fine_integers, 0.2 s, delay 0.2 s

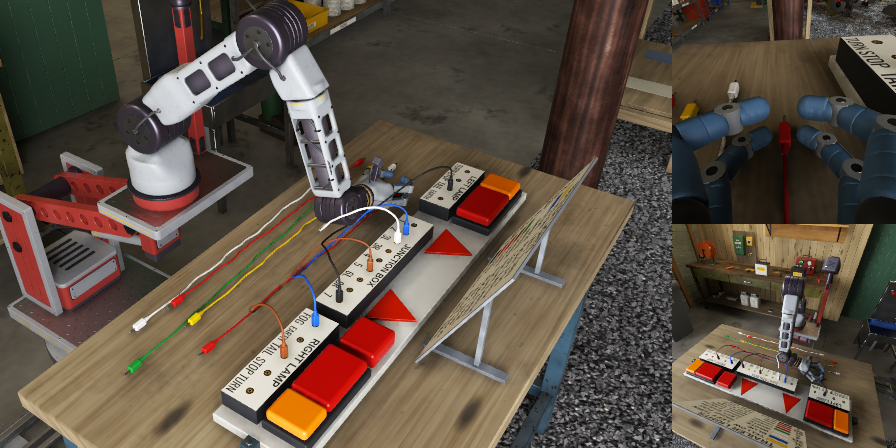R 784 293 883, 4 96 -27, 100 -4 -1, 20, tips 18 -18 131, 18 18 131, -18 19 147, -18 -19 146. Base. Camera 1449 -960 1807, -45 67 -60, 83 56 1
78446,29297,88309,-14443,-13766,-10914,1956,1842,-1777,13064,1842,1779,13058,-1842,1917,14661,-1842,-1939,14626,0,0,0

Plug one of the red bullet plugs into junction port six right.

78467,29283,87946,-14461,-13767,-10908,1926,1842,-1776,13067,1842,1794,13069,-1842,1076,14412,-1842,-1082,14377,2,-8,0
